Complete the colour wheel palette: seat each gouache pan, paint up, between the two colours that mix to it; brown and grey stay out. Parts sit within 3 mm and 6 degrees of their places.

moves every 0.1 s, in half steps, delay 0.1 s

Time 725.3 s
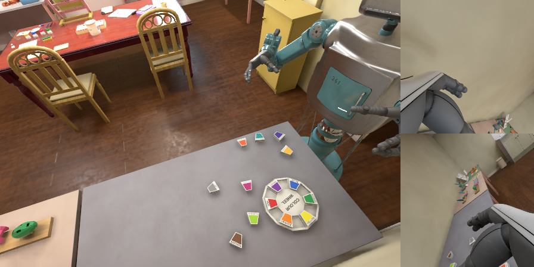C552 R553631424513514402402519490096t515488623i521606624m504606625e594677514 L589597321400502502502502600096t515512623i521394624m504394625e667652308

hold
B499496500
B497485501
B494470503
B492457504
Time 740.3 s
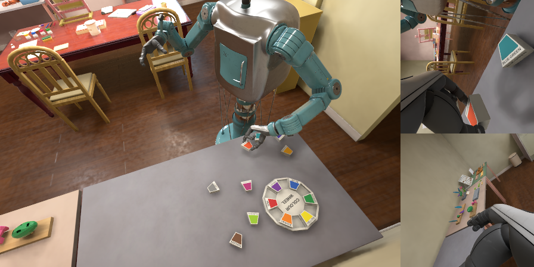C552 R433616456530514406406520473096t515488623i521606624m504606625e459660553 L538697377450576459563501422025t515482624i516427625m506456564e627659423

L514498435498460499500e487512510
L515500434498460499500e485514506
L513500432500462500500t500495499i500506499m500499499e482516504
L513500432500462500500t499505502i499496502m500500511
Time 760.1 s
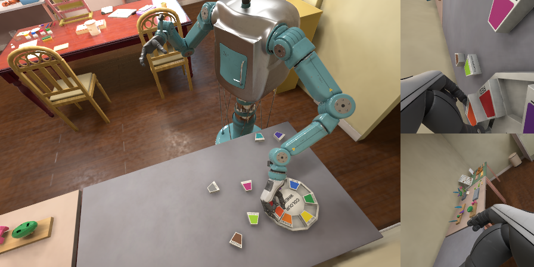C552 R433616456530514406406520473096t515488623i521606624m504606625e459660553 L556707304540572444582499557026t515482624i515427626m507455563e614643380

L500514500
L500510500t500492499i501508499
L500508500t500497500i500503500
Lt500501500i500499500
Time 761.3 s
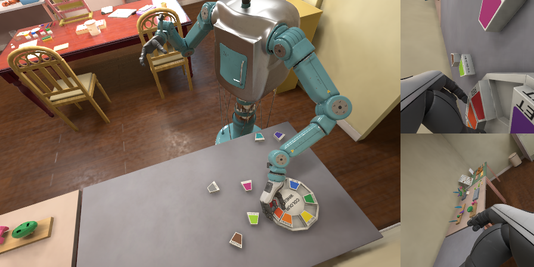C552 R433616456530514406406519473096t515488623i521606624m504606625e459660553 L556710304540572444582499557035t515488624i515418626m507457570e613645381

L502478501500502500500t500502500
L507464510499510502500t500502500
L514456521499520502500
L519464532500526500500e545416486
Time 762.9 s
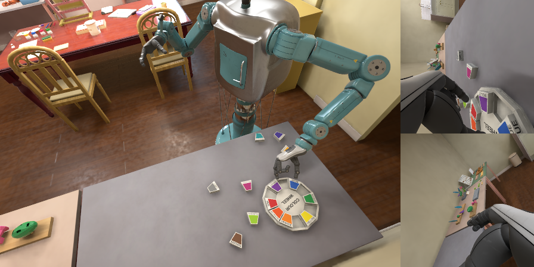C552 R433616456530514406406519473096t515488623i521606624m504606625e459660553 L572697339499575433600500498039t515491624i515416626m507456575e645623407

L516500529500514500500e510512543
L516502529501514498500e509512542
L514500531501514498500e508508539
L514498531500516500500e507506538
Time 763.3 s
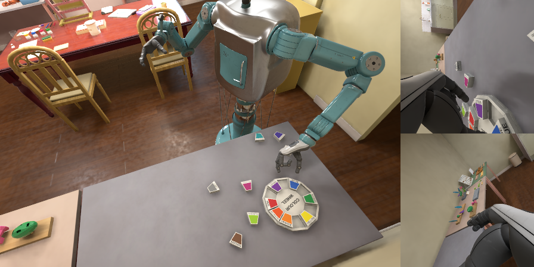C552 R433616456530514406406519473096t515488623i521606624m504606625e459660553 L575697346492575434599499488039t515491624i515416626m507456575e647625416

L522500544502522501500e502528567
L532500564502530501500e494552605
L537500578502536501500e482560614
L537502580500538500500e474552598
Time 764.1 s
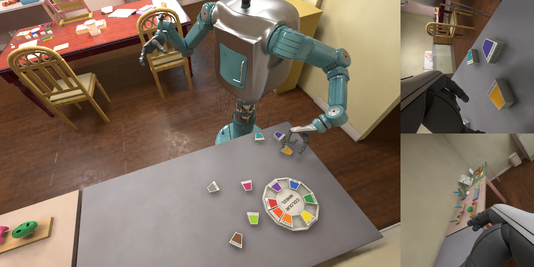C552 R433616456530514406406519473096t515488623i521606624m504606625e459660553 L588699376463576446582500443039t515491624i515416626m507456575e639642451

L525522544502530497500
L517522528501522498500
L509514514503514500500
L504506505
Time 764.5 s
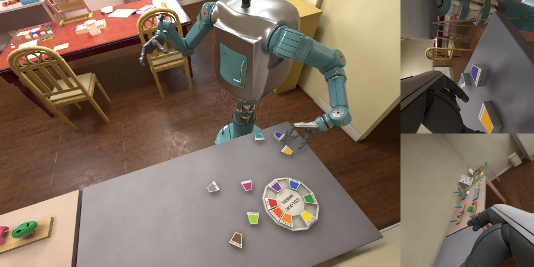C552 R433616456530514406406519473096t515488623i521606624m504606625e459660553 L591703383455576454571500430039t515491624i515416626m507456575e638643451

hold
hold
L495510494e490518497
L488520486500498497500e478536496
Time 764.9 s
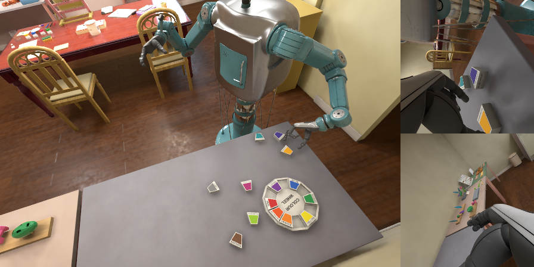C552 R433616456530514406406519473096t515488623i521606624m504606625e459660553 L591704383455577455571501430039t515491624i515416626m507456575e638644451

L483528480e478536489
L483530480
L485526484
L488520489t500498500i500501500
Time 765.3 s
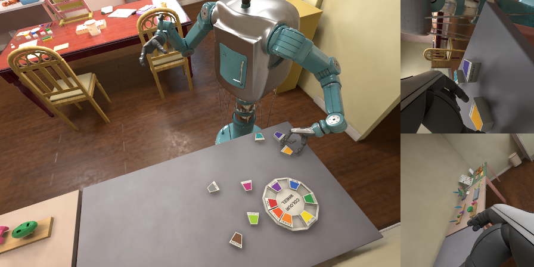C552 R433616456530514406406519473096t515488623i521606624m504606625e459660553 L587710379456577454572500430039t515491624i515416626m507456575e634651447

L493512492t500492500i500507500
L495506496t500489500i500511500
Lt500489500i500511500
Lt500490500i500512500
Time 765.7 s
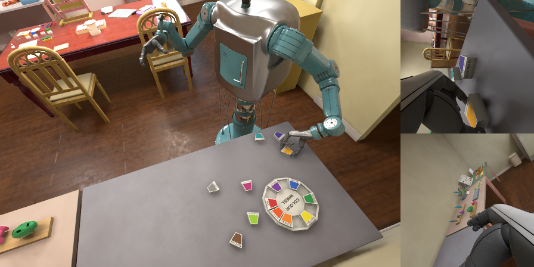C552 R433616456530514406406519473096t515488623i521606624m504606625e459660553 L586712378456577454572500430026t515482625i515425626m507456575e634652446

L500500500t500501499i501504499
Lt500498499i501507498m500500498
L500498500t501492498i502510497m500500497
L500488500t501489498m500500497
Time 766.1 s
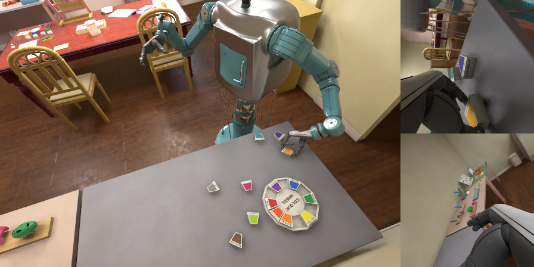C552 R433616456530514406406519473096t515488623i521606624m504606625e459660553 L586711378456577454572500430026t515483624i515428625m507456573e634652446

L500474500t501488498i501509498m500500497
L498460496500490500500m500500497
L496452489500478500500i501510499m500500497
L494456481499470502500m500500497
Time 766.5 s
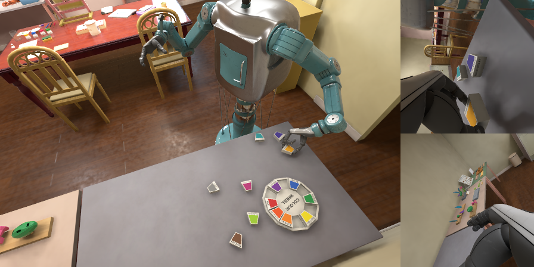C552 R433616456530514406406519473096t515488623i521606624m504606625e459660553 L586704376460577451577499436025t515482624i515427625m507456569e635649449

L493464472499464502500
L490474463500462500500t501490499i501511498m500500497
L490484457500462500500
L489490454499462502500m500500497
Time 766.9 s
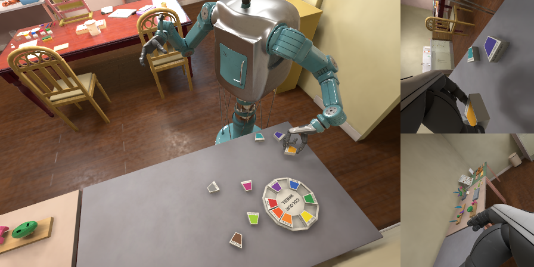C552 R433616456530514406406519473096t515488623i521606624m504606625e459660553 L585698369474577442591500459025t515482624i515427626m507456566e633651452

L489494454499464502500
L486496455500464500500
L488500453500462500500m500499499
L488500453500462500500
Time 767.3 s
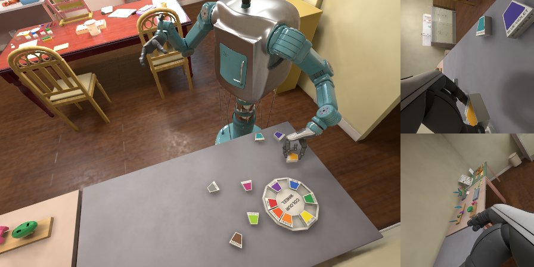C552 R433616456530514406406519473096t515488623i521606624m504606625e459660553 L583697358491577437599500486025t515482624i515427626m507456564e629655450

L489500454500462500500e493514482
L489500454498462499500e502504474
L489500454500462500500e497510470
L489498452499462502500e477528470
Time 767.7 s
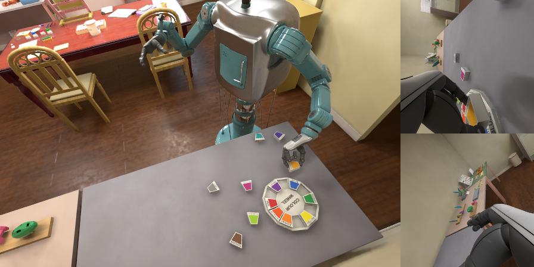C552 R433616456530514406406519473096t515488623i521606624m504606625e459660553 L581697348510577437599499514025t516482624i515427626m507455563e628658445

L489498452500462500500e463538470
L488500453500462500500e453542470
L489500452500462500500e451540466
L489500452500462500500e446538462
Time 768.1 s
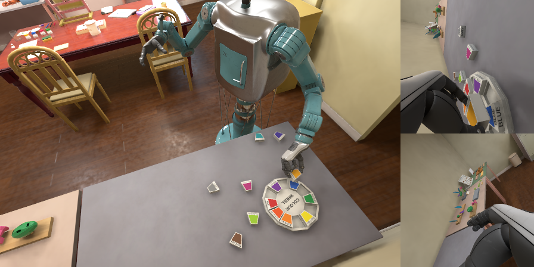C552 R433616456530514406406519473096t515488623i521606624m504606625e459660553 L579697338526577442591500541025t516482624i515427626m507455563e618667438

L490498450498462499500e437538460
L489500452500462500500e441532456
L489500452500462500500e442526451
L490498450498462499500
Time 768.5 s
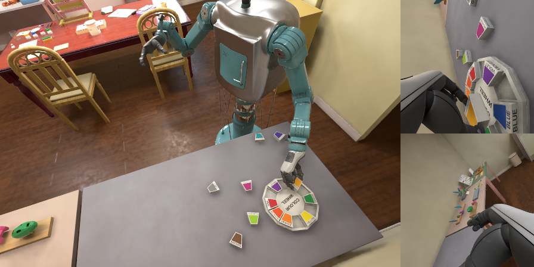C552 R433616456530514406406520473096t515488623i521606624m504606625e459660553 L578697327542577452576500565025t516482624i515427626m507455563e606674428

L490498450498462499500
L490498450500462500500
L490500450500462500500
L490500450500464500500
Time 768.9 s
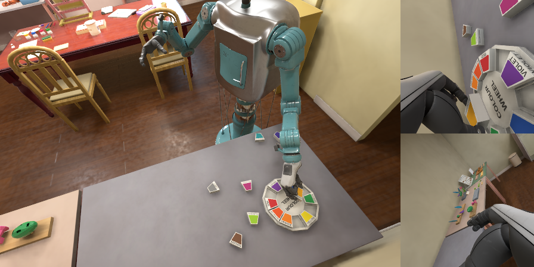C552 R433616456530514406406519473096t515488623i521606624m504606625e459660553 L576697317554577466554500584025t516482624i515427626m507455563e589677417

L490500450498464499500
L490500450498462499500
L490502450500462500500
L491504448500464500500
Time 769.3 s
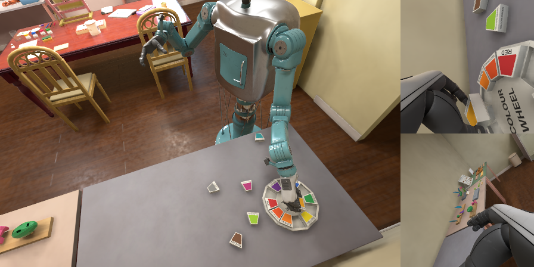C552 R433616456530514406406519473096t515488623i521606624m504606625e459660553 L574697306561577482528500596025t516482624i515427626m507455563e573675405

L493510450500464500500
L494514455498462499500
L493518462498464499500
L495518474500472500500
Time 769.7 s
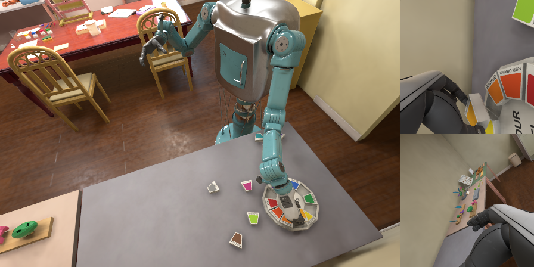C552 R433616456530514406406519473096t515488623i521606624m504606625e459660553 L573700297564577500500500600025t516482624i515427626m507455563e563666391

L498516483500482500500
L500510493
hold
hold
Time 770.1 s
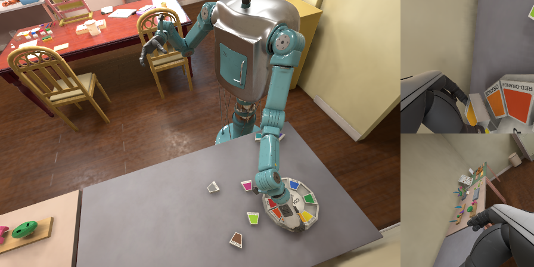C552 R433616456530514406406519473096t515488623i521606624m504606625e459660553 L573702295564577505492500600025t516482624i515427626m507455563e560662387

hold
L503508500500498503500
L504516501
L504518501500498503500
L502518501
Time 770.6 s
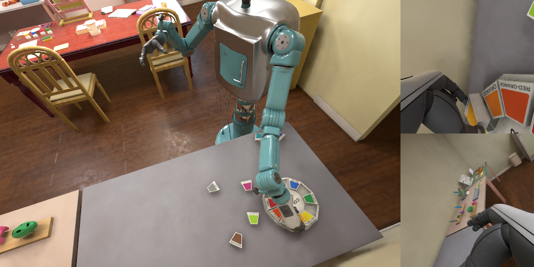C552 R433616456530514406406519473096t515488623i521606624m504606625e459660553 L573705295563578506491500600025t516482624i515427626m507455563e561662387

L500518500
L500516500
L500512500
L500512500t501492499i500508499
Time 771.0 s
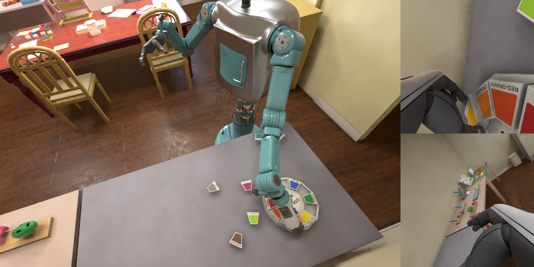C552 R433616456530514406406519473096t515488623i521606624m504606625e459660553 L574708295563578506491500600025t516482624i515427626m507455563e561662386

L500508500t500497500i500503500
L500504500t500501500i500499500
L500502500t500501500
Lt500502500i501498500
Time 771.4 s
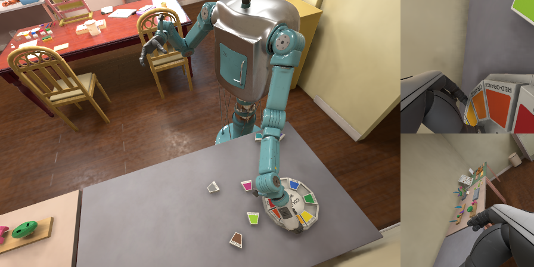C552 R433616456530514406406519473096t515488623i521606624m504606625e459660553 L574710295563578506491500600027t516483624i515426626m507455563e561662386

Lt500503500i500498500
Lt500506500i500493500m500500502
Lt500507500m500501505
Lt500504500m500502507
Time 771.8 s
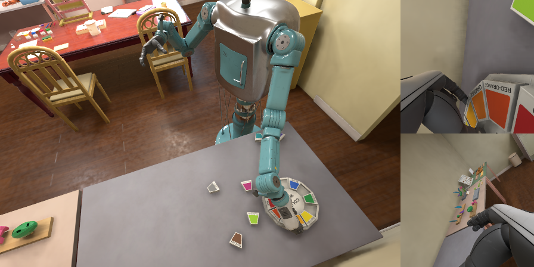C552 R433616456530514406406519473096t515488623i521606624m504606625e459660553 L574710295562578506491500600034t515487624i515421626m507455564e561662386

L500498500m500501507
L500490500t500502500i500497500m500500506
L499478502t500501500
L489464502500502500500
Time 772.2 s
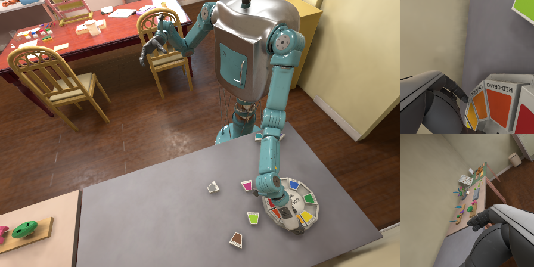C552 R433616456530514406406519473096t515488623i521606624m504606625e459660553 L573709295562578506491500600039t515491624i515417626m507457573e561662387

L476456502500504503500
L458460503500504503500
L441468506500506503500
L427476508500506503500
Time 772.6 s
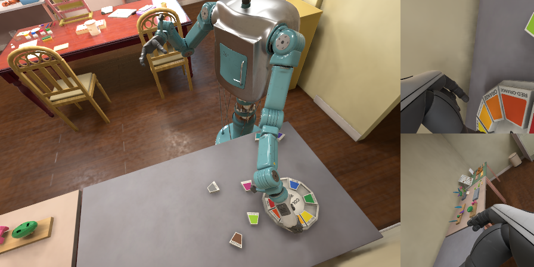C552 R433616456530514406406519473096t515488623i521606624m504606625e459660553 L567700296561579504494500600039t515491624i515416626m507457574e557662388

L414484508499506504500
L410494510499506504500
L408500509500506503500
L410504507500506503500
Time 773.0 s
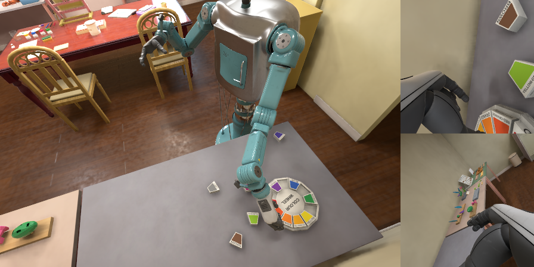C552 R433616456530514406406519473096t515488623i521606624m504606625e459660553 L548697298559581501499500600039t515491624i515416626m507457574e548658388

L411508508499506504500
L422512507499506504500
L434516505499506504500
L455516504500504503500
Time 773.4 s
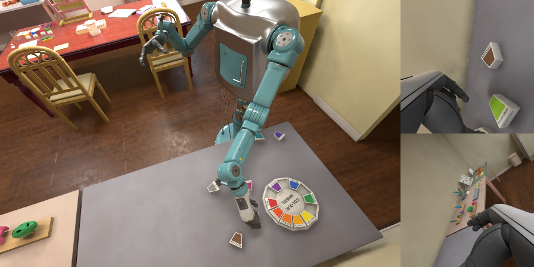C552 R433616456530514406406519473096t515488623i521606624m504606625e459660553 L530699299557582498503500600039t515491624i515416626m507457574e540652386

L472516504500502503500
L487510500500502503500
hold
hold
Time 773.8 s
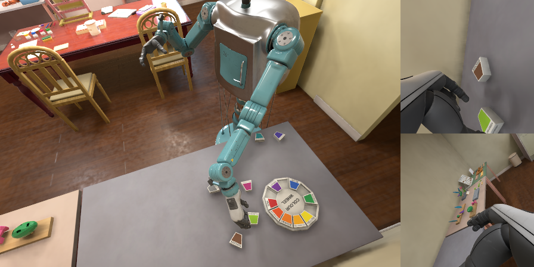C552 R433616456530514406406519473096t515488623i521606624m504606625e459660553 L525702300556583497505500600039t515491624i515416626m507457574e538650385

hold
L507510500
L516520499
L523530500
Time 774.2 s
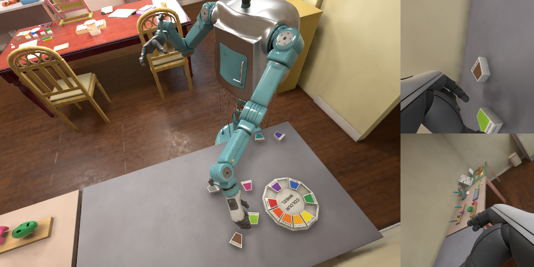C552 R433616456530514406406519473096t515488623i521606624m504606625e459660553 L526704299556583497505500600039t515491624i515416626m507457574e540651386

L524534498
L520530500
L514522501t500497500i500502500
L508512499t500491500i500507500
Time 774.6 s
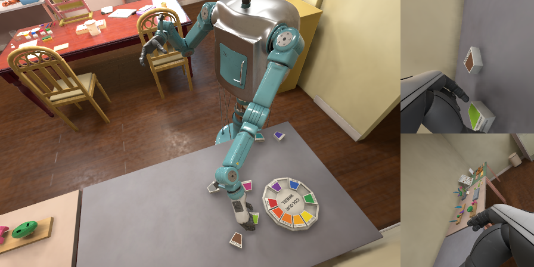C552 R433616456530514406406519473096t515488623i521606624m504606625e459660553 L530710299556583497505500600039t515491624i515416626m507457574e542653386

L504506498t500488500i500511500
L503504500t500489500i500511500
Lt500490500i500512500
L500500500t500501500i500503499
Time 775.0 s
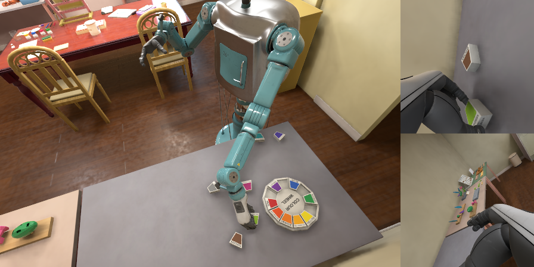C552 R433616456530514406406519473096t515488623i521606624m504606625e459660553 L531711299556583497505500600025t515481625i515425626m507457574e543653385

Lt501497499i501507498m500500499
L500498500t501492498i501510497m500500497
L499488502t501489498
L499476502500502497500t501488498i501510498m500500497
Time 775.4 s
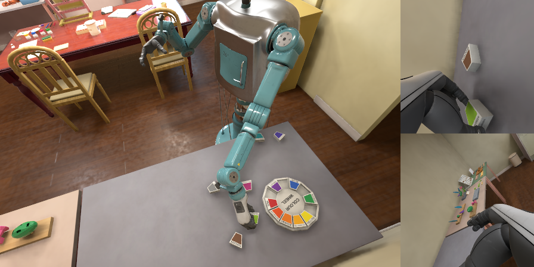C552 R433616456530514406406519473096t515488623i521606624m504606625e459660553 L531710299556583497505500600025t515482624i515427625m507457571e543653386

L503462502500510497500m500500497
L510454503500520500500m500500497
L521456506502530501500m500500497
L529462504500536500500e552548527
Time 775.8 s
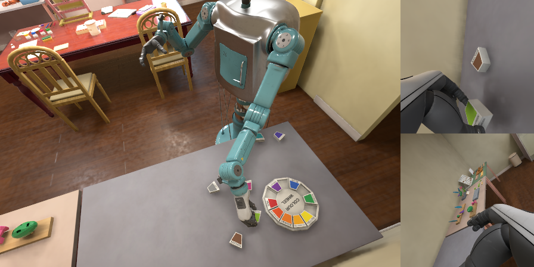C552 R433616456530514406406519473096t515488623i521606624m504606625e459660553 L533702300555583490519500598025t515482624i515427625m507456568e546661392

L535474506500536500500t500489498m500500497e571544518
L540484507501536498500e574538518
L543490510500536500500m500500497e570530520
L544494508500536500500e570526520
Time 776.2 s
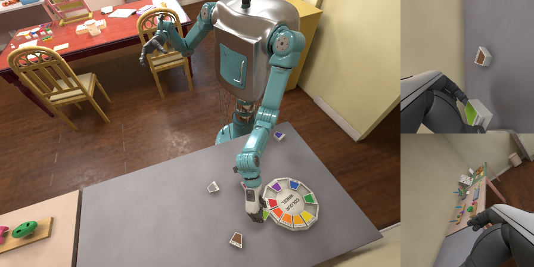C552 R433616456530514406406519473096t515488623i521606624m504606625e459660553 L541697301550583475545500589025t515482624i515427625m507456565e561669396

L544496508500538500500
L544500508500538500500m500499499
L545500506500536500500
L544500508500536500500
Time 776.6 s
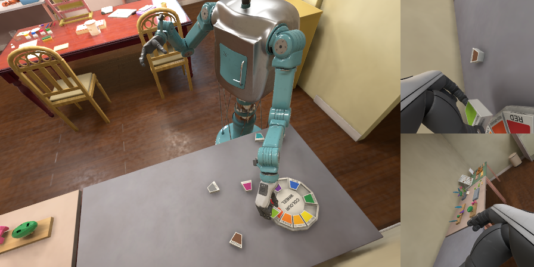C552 R433616456530514406406519473096t515488623i521606624m504606625e459660553 L551697302542583462568500573025t515482624i515427625m507456563e578672399

L544500508502536501500
L544500508502536501500
L544500508500536500500
L544500508500538500500
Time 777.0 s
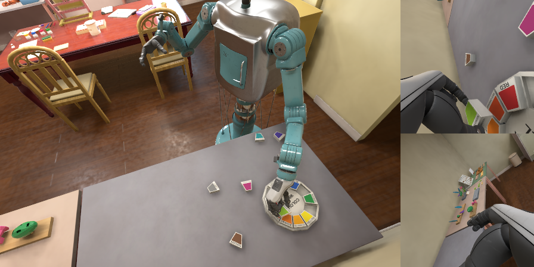C552 R433616456530514406406519473096t515488623i521606624m504606625e459660553 L560697304530582452585499552025t515482624i515427625m507455563e596670401

L545500506502538501500
L544500505502536501500
L542500507502536501500e555468496
L544502508503538500500e546470495
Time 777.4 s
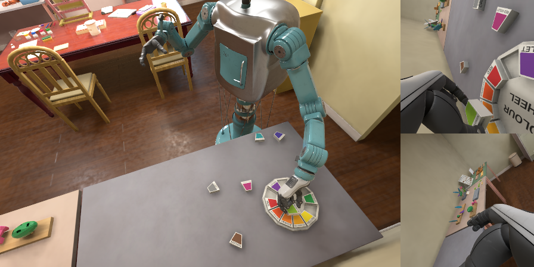C552 R433616456530514406406519473096t515488623i521606624m504606625e459660553 L569697305515583446596499527025t515482624i515427625m507455563e611663400

L545500506500538500500e540470493
L544500505500536500500
L544500505500536500500
L545504506500538500500
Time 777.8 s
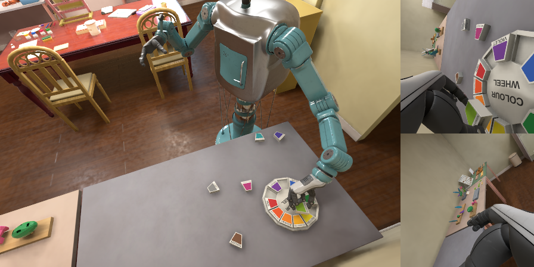C552 R433616456530514406406519473096t515488623i521606624m504606625e459660553 L578697306500583444600499499025t515482624i515427625m507455563e618657398

L545508504500538500500
L545510504501536498500
L538514503501536498500
L532516504500536500500
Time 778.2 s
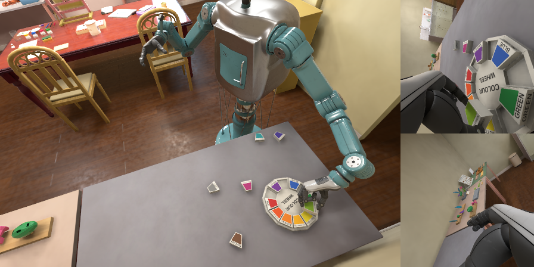C552 R433616456530514406406519473096t515488623i521606624m504606625e459660553 L587699307485583446596499472025t515482624i515427625m507455563e619652393

L523518502500528500500
L514516501500518500500
L507510500500510500500
hold
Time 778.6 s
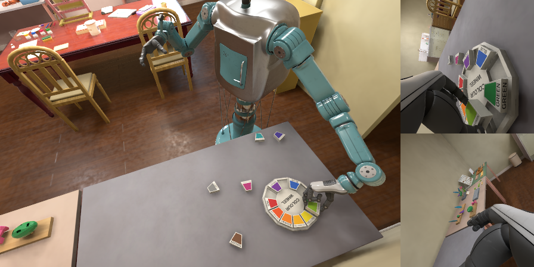C552 R433616456530514406406520473096t515488623i521606624m504606625e459660553 L590702308476583449590500457025t515482624i515427625m507455563e617649387

L500500500501500498500
hold
hold
L500508500498498499500
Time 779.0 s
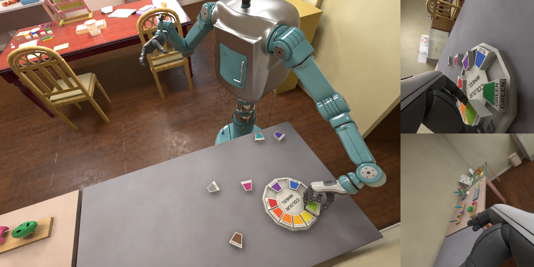C552 R433616456530514406406519473096t515488623i521606624m504606625e459660553 L590702308476583450590500457025t515482624i515427625m507455563e617649387

L500516500
L500520500498498499500
L500520500
L500518500
